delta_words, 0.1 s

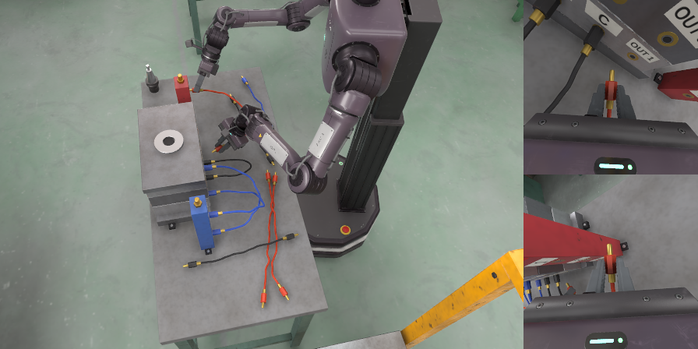R -231 1191 1139, -41 80 -43, -3 46 89, 16. L -138 1286 928, -56 83 -4, -55 -33 77, 16. Base. Camera 1348, 1 85 53, 100 -1 0

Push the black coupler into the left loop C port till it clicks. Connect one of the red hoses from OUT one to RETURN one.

R right 28 up 20 near 29 tipnear 5 ccw 5 tipright 1 close 16 L left 1 up 1 away 1 tipaway 3 cw 13 close 16 B500500500
